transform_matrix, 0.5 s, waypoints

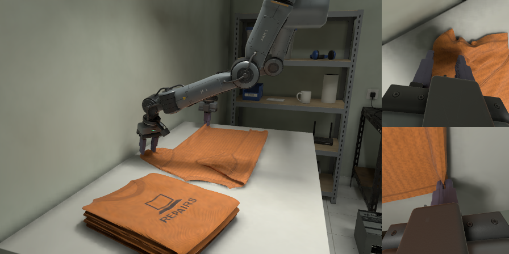R 441 -270 34, 5 0 -100, 100 0 5, 3. L 546 243 38, 24 -17 -96, -59 -81 0, 41. Base. Camera -10 1310 459, 31 -91 -26, -94 -33 1
right matrix: 0.002 0.999 0.054 0.441 1.000 -0.002 0.004 -0.270 0.004 0.054 -0.999 0.034; gripper: 0.003
left matrix: 0.773 -0.588 0.240 0.546 -0.562 -0.809 -0.173 0.243 0.296 -0.002 -0.955 0.038; gripper: 0.041
base: 0.000 0.000 0.000

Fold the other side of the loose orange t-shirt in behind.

right matrix: 0.002 0.999 0.053 0.441 1.000 -0.002 0.004 -0.270 0.004 0.053 -0.999 0.034; gripper: 0.002
left matrix: 0.768 -0.577 0.278 0.553 -0.543 -0.817 -0.195 0.245 0.339 -0.001 -0.941 0.023
